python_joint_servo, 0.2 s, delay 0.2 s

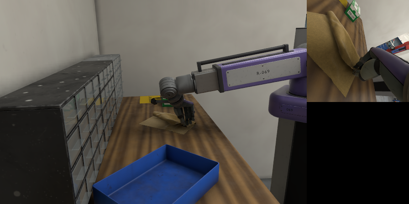R joints 50 80 65 -36 -105 105, 262 -428 29, -15 18 -97, -94 -33 8, 0, tips 15 40 123, 22 51 120, 5 50 124, -12 48 120, -28 50 106. Torso joints 673. Camera 1093 163 423, -70 -66 -28, -68 73 -3
arm.servo_j([0.881, 1.398, 0.065, -0.620, -1.836, 1.826])
arm.gripper.move(0.000)
arm.move_thumb(0.015, 0.040, 0.123)
arm.move_index(0.022, 0.051, 0.120)
arm.move_middle(0.005, 0.050, 0.124)
arm.move_ring(-0.012, 0.048, 0.120)
arm.move_little(-0.028, 0.050, 0.106)
torso.move(0.673)

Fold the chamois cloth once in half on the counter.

arm.servo_j([0.875, 1.399, 0.065, -0.608, -1.837, 1.842])
arm.move_thumb(0.017, 0.060, 0.115)
arm.move_index(0.020, 0.041, 0.116)
arm.move_middle(0.004, 0.044, 0.121)
